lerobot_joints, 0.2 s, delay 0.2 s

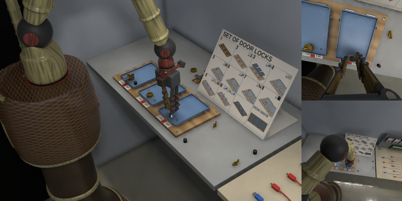R joints 20 22 41 99 0 17 132, 476 -156 896, 0 0 -100, 47 -88 0, 27. Torso joints 353. Base. Camera 86 -1443 1959, 19 77 -61, 95 -31 -10
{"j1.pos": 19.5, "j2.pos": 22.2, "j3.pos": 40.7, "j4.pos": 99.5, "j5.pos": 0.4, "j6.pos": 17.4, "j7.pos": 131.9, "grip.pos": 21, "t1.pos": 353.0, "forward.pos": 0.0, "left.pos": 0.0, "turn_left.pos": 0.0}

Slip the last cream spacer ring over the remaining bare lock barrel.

{"j1.pos": 19.2, "j2.pos": 22.3, "j3.pos": 40.7, "j4.pos": 99.5, "j5.pos": 0.4, "j6.pos": 17.2, "j7.pos": 132.1, "grip.pos": 0, "t1.pos": 353.0, "forward.pos": 0.0, "left.pos": 0.0, "turn_left.pos": 0.0}
